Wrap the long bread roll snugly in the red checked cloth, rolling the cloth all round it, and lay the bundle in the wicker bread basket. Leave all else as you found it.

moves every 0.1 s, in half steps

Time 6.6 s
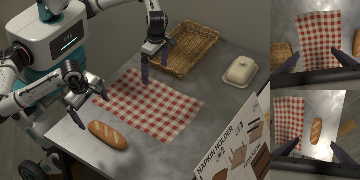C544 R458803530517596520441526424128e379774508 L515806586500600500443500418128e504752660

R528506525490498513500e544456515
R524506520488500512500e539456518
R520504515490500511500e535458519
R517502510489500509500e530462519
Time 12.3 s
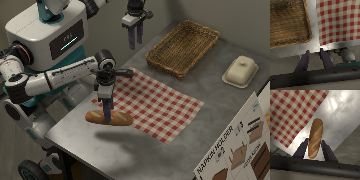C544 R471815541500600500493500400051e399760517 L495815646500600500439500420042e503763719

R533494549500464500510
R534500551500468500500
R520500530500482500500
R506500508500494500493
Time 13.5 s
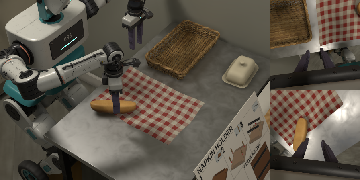C544 R476815550500600499512499401052e408760522 L495815646500600500439500420042e503763719

R494510546486504502500
R492514571478508505500
R490520585475510507500
R487534580476508504500
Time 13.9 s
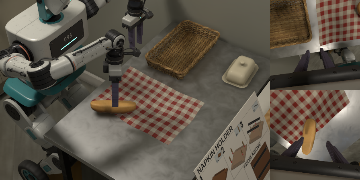C544 R474819566496598482506483402092e416756530 L495816646500600500439500420042e503763719

R488548562480506504500e546492550
R490564526490504502500
R494570496498502501500
R495560485
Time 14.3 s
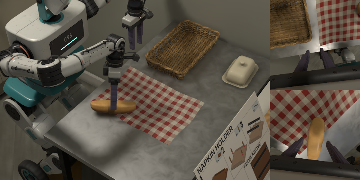C544 R472831571494597475504475403092e423758535 L495816646500600500439500420042e503763719

R498544490
R498522496
R499506498
R499500498
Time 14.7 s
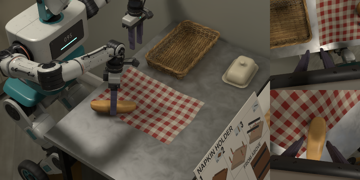C544 R472837569494597476504476403092e423761533 L495815646500600500439500420042e503763719

R500500500500500500460
hold
hold
hold
hold
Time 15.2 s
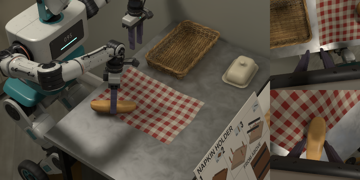C544 R472837569494597476504476403066e423761533 L495815646500600500439500420042e503763719

hold
hold
hold
hold
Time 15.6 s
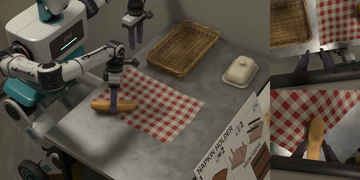C544 R472837570494597476504476403056e423761533 L495815646500600500439500420042e503763719

hold
hold
hold
R500486500502492499496
R500468500504484500500
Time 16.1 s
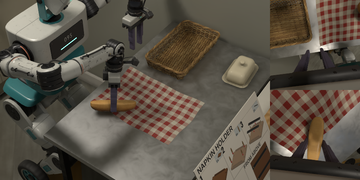C544 R472835569495597477508477403054e422761533 L495816646500600500439500420042e503763719

R501450502505478502500
R503440503508472503500e482476495
R509442505510468502500
R516448511510466502500
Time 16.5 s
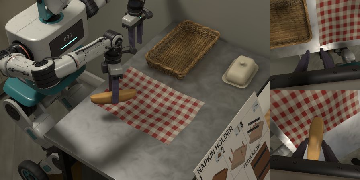C544 R473823570498598482530484406054e419756532 L495815646500600500439500420042e503763719

R525462517510466502500
R536476521509466500500
R547490527509468500500
R554498533509468500500
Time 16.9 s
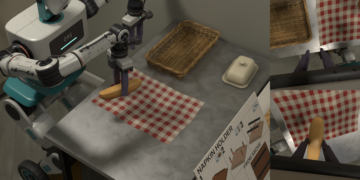C544 R482818576500599489553491416054e423757535 L495815646500600500439500420042e503763719

R557502536509466500500
R559504535509466500500e537514538
R558506533509468500500e537512543
R556506532509470500500e534514542
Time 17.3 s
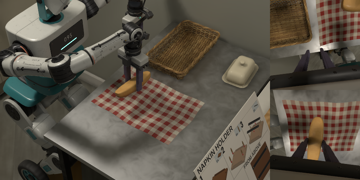C544 R494819584500600497573498431054e431761544 L495816646500600500439500420042e503763719

R544504526507476501500
R530502517504482500500
R515500509
R503500503501498497500
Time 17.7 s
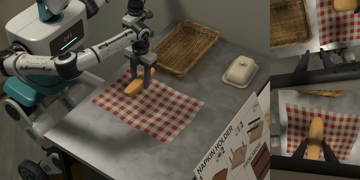C544 R500820587500600500580500440054e436763550 L495816646500600500439500420042e503763719

hold
hold
R502520499
R502544499
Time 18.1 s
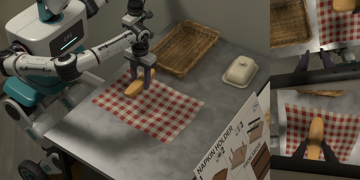C544 R500823587500600500580500440054e436764549 L495815646500600500439500420042e503763719

R501562497
R501566497
R502556499
R500538500e500512496
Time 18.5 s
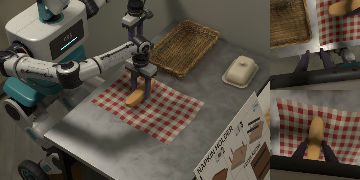C544 R500836587500600500580500440054e437771547 L495816646500600500439500420042e503763719

R500518500
R500504500
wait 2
R500500500500500500535
R500498500
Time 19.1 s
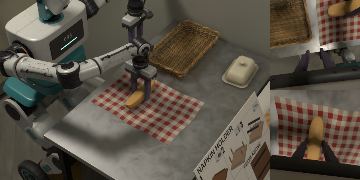C544 R500837587500600500580500440054e437771547 L495815646500600500439500420042e503763719

hold
R500496500
hold
R500494500
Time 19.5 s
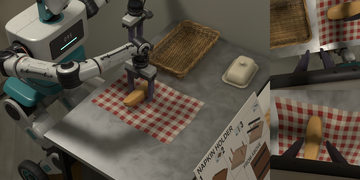C544 R500837587500600500580500440088e436771547 L495815646500600500439500420042e503763719

R500476500 L498502496
R498454501 L495502494
R486440502500508500500 L494504492
R472436501500518500491 L493504490
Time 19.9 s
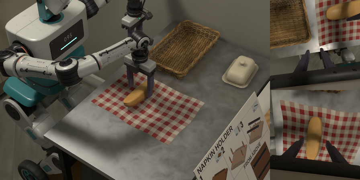C544 R499828587500600500578500438088e435767547 L494816645500600500440500420042e504762718

R461452502500536500500e477466482 L492506486
R452476501501552502484e473472475 L488506483
R444492503501560502500e471480469 L487508482
R439500501501560502477e468482466 L487510480
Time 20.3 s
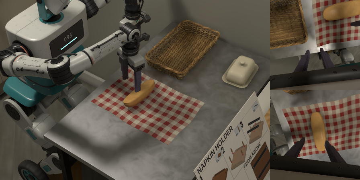C544 R491821587500600500557500418081e430761541 L492817642500600500439500420042e505761714

R437502502501560502500 L486510478
R438502503501562502493 L487510475
R438500503500562500500 L488510477
R436500504501562502493 L487508480
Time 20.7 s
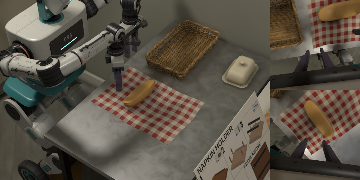C544 R475821588501600500507500400058e422757534 L489820636500600500439500420042e507759709

R438500503501562502500e462476479 L488506483
R438502503501560502494e461474482 L491506484
R438500503501560502500 L492506486
R442500502501558502496 L493504490
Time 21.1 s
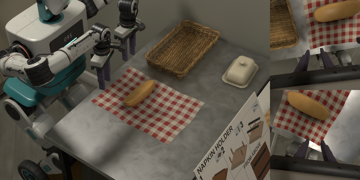C544 R461822588500600500462500408045e414752530 L487821632500600500440500420042e507758705

R452502501500546500500 L495504494
R468502501500530500500 L498502495
R485500500501516502500
hold
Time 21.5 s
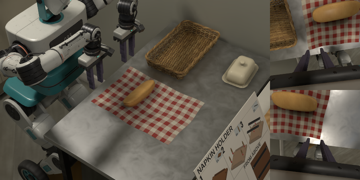C544 R453822589500600500440500420041e409749528 L486822631500600500439500420042e508758703

hold
hold
R498520505 L497522503
R497544508 L494546505
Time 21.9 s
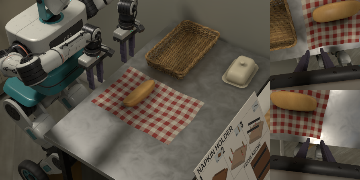C544 R453823589500600500439500420041e410750528 L486823632500600500439500420042e508758703

R496566506e517518499 L494566507e507520501
R496576506 L496576506e509522500
R498564505 L497564503
R498546501 L498544501
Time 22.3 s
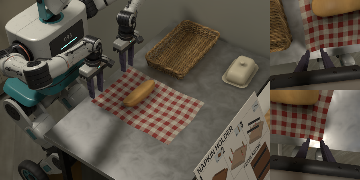C544 R453838590500600500440500420041e414755528 L485838633500600500439500420042e510763703

R500532500 L500530500
R500524500 L500524500
L500512500
R499508498 L498508501
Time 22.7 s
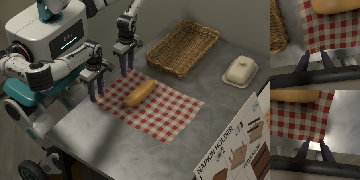C544 R453843590500600500440500420041e415757528 L485843633500600500440500420042e511765703

hold
hold
R503508503500502500492 L497508497501502502490
R505508506500502500490 L492506492501502502490
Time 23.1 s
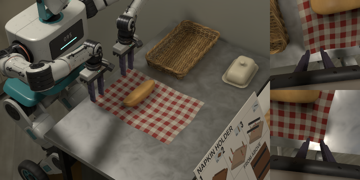C544 R453843591501600500439500421041e415757528 L484843632500600500439500421042e511765702

R507506510501500502490 L491506491501500502490
R507506510 L491506491
R506508508501500502490 L494506492500500500490
R505506506500500500490 L494506492500500500490
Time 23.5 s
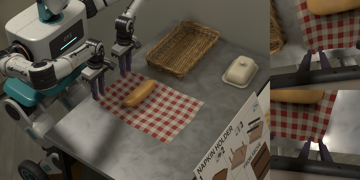C544 R454843593500600500439500421031e417757530 L483842630501600500439500421023e511764699

R504506505500500500490 L496506495499500503490
R502508504501500502490 L497506499499500503490
R500506500501500502490 L500506500501500502490
R500506500500500500490 L500506500501500502494
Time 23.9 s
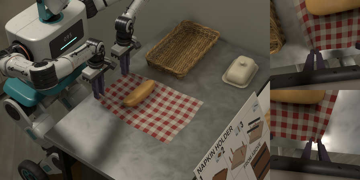C544 R455843593500600500439500421021e418757530 L483842630500600500439500421004e512764699

R500508500500500500490 L500506500500500500500
hold
R497506499501498502494 L500506500501500502495
R497506499501500502494
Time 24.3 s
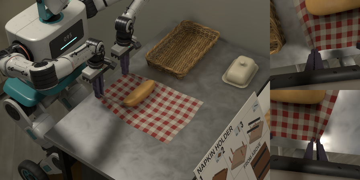C544 R455843593501600500439500421012e418757530 L482842630500600500439499421003e512765699

R497508499501500502494
hold
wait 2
R497502497 L501500502
R498494496 L501494502
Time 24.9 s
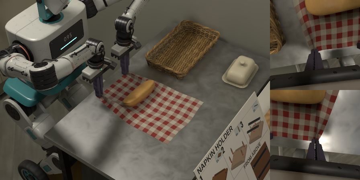C544 R455842593501600500439501421003e418757530 L482842630499600499439499421003e512765699

R500482496 L502482499
R503472497 L504470498
R505468496 L505468496
R505468496 L505470496
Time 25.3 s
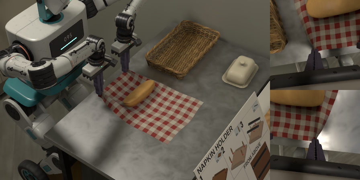C544 R456837593500600500439500421003e417756530 L483837629499600499439499421003e511763699

R503480497 L503482497
L502494499
hold
hold
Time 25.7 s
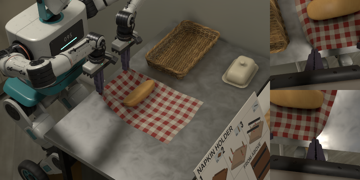C544 R456835593500600500439500421003e416755530 L483835628499600500439499421003e511762699

R509480491502500504500 L510480493503500501500
R521458484505500506500e493492499 L521458484507500506500e495480485
R535442471509500511500e496494500 L537440470509500511500
R548436461511500515500 L550432460511500515500
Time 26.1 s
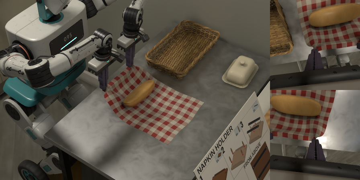C544 R462825588494600505439500421003e415754530 L489824624493600505439499421003e510758695

R562446453512500517500 L564442452514500516500
R570462447512500517500 L574462445514500516500
R574486441512500517500 L580488438513500514500
R578508439511500515500 L580510438512500512500
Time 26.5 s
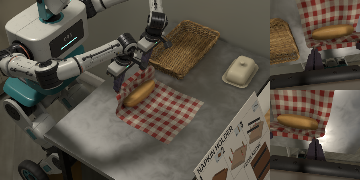C544 R478818576480597515439500420003e422758533 L505818611479597515439499421003e511758678

R571530444510500513500 L573532443512500512500e493526405
R563544450508500514500 L566546451509500511500
R545546464507500510500 L548548465508500508500
R528542479503500507500 L529544481507500506500
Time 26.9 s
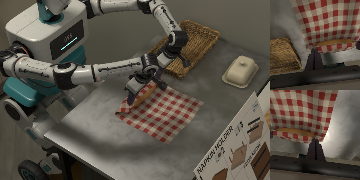C544 R490826567471593523439501420003e434769543 L518826602470593522439499421003e509766659

R512526488 L514526492
R505510496 L505510498
hold
hold
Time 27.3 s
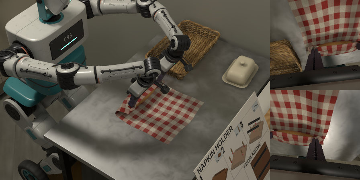C544 R491828566470593523440500420003e436772546 L518828601470593522439499421003e509768655

hold
hold
R502498499500500500523 L501500502500500500523
L503498501
R500498500 L502498499
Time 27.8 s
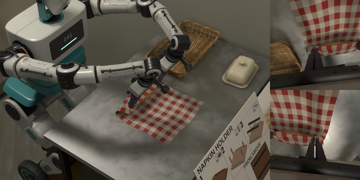C544 R491828566470593522439500420017e436771546 L519828602470593522439499421003e509768655

R502496499 L501496497
R506482495496500495500e495478502 L506484493498500495500
R515472489491500489500 L517472488492500488500
R530474474487500482500 L531472477486500482500
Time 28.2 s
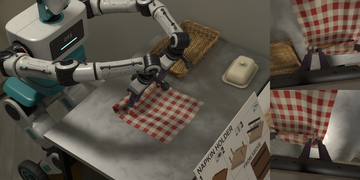C544 R493825565474595519439500420026e435768547 L521825600474595520439500421026e508766655

R546484460483500477505 L548484465481500478505
R558502448481500476500 L563502459480500474500e497486503
R562520442480500474508 L572518455480500474504
R567530439480500474500 L575528451480500474500
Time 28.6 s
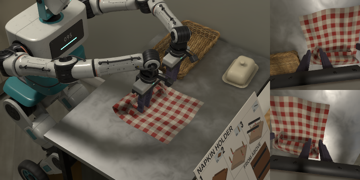C544 R504825554492600506439500420034e435766547 L534825592492600506439500421035e508764656

R568530437480500474504 L574530450480500474503
R567526439479500472500 L577528451479500472500
R567524439479500472503e498506496 L577526451479500472503
R565526440480500474500 L573524452480500474500
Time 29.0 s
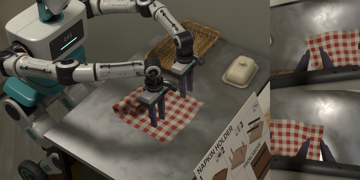C544 R517830542509599493439500421041e436769547 L548830582510599493439500421041e508768654

R561524445482500475500 L569522454481500476500e500514496
R549518457485500481500 L554518465483500481500
R533510470489500485500 L535512476489500485500
R518506486494500492500 L518506487
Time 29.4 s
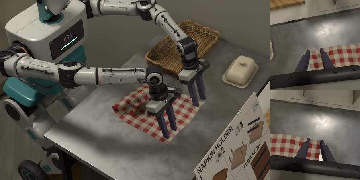C544 R530835531526594480439500420041e437772547 L562834573526594480439500421041e509771653

hold
hold
hold
R497512503 L498512505
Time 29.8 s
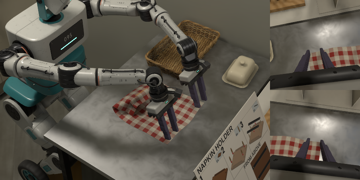C544 R530835530527594479439500421041e437772547 L563835573527594480439500421041e508771652

R497524508 L492524508
R499528507 L492528508
R500522504 L498522505
R498520501 L499520503
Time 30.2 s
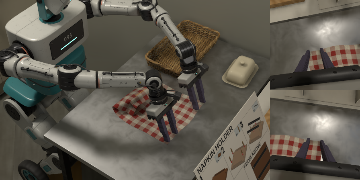C544 R530839532527594479439500421041e437774546 L562839574527594479439500421041e510773655

R500518500500500500495 L497518499498500501495
R502510504 L496510495
R505506506500500500490 L494506492500500500490
R507506510501500502490 L492506488501500502490
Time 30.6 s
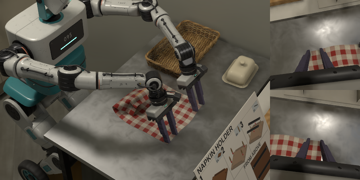C544 R530842532528594479439500421032e437775546 L561841573527594479439500421031e510774655

R507506510501500502490 L491506489501500502490
R507506510500500500490 L491506489500500500490
R505506506500500500490 L491506491500500500490
R502506505503500501490
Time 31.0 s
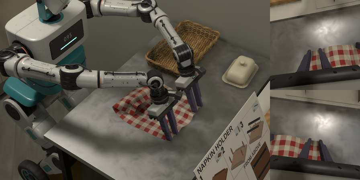C544 R532841534527594478439500421025e438776548 L559841571528594479439500421025e509774653

R502506504503500501490 L499506498501500502490
R501506502500498500490 L499506498501500502490
R501506502500498500490 L499506498500500500490
R501506502501500502490 L499506498500500500494
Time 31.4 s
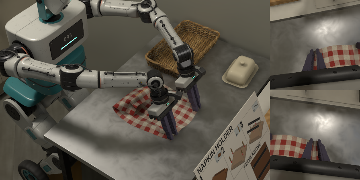C544 R532841534528594479439500420011e438776548 L559841571528594479439500420011e509774653

R501506502501500502494 L500506500501500502495
R501506502500500500494 L500506500501500502495
R500506500500500500494
hold
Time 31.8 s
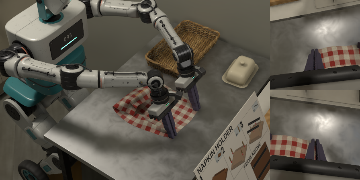C544 R532842534528594479439500421003e438776549 L559841571527594479439500421003e509774653

L503506501500500500500
hold
hold
hold
R497500499 L503500503
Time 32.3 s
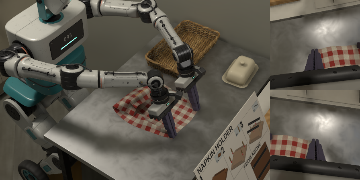C544 R532841534528594479439500420003e438776549 L559841571527594479439499421002e509774653

R497494499 L502494504
R498482501 L500482504
R496470502 L497470503e496478502
R495466504 L495466504
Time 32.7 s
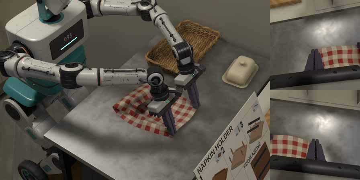C544 R532837535527594479439500420003e438774549 L558837571527594479439499421002e509772654

R494470505 L495470504
R497482503 L497482503
hold
hold
hold
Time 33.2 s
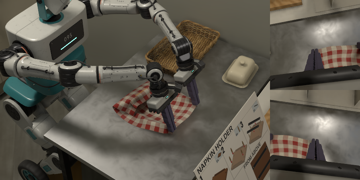C544 R531834535527594479439500421003e437772548 L558834571527594479439500421002e509769654

R494478505501500502500e495480504 L495478504
R485452511 L487454510501500502500
R474426520502500504500 L474428520503500503500
R464414527504500505500 L464416527504500505500
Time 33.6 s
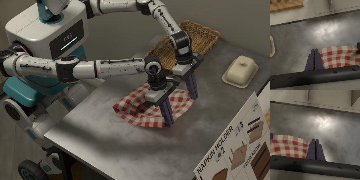C544 R528824538526594480439500420003e435765548 L555824574526594480439500421002e508765657

R452412535504500505500 L453414536504500505500e492446536
R443420543504500505500 L445420544504500505500e492446545
R435432551504500505500 L438434552504500505500e495456553
R429444556502500505500 L430446555505500506500e495464557
